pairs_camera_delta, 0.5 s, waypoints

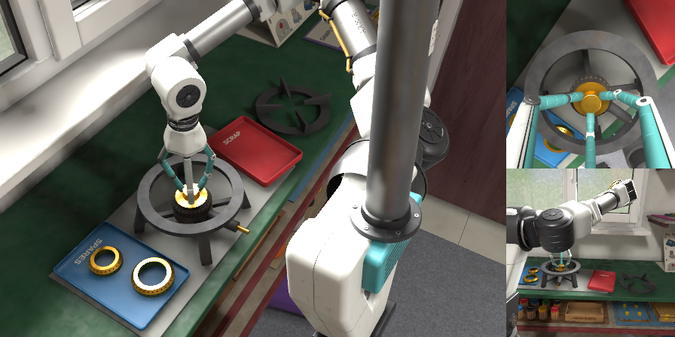R -138 50 1139, -2 68 73, 93 27 -23, 31, tips 0 -20 198, 18 12 200, -20 11 200. Base. Camera 966, 2 -68 -73

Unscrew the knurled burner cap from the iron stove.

position x=+2 y=-1 z=+0 rotation rx=+1.3 ry=-48.7 rz=-52.1 grip=-16 thumb thumb_x=+0 thumb_y=+16 thumb_z=-4 index index_x=-17 index_y=-15 index_z=-8 middle middle_x=+24 middle_y=-9 middle_z=-9 | base forward=+0 left=+0 turn_left=+0.0
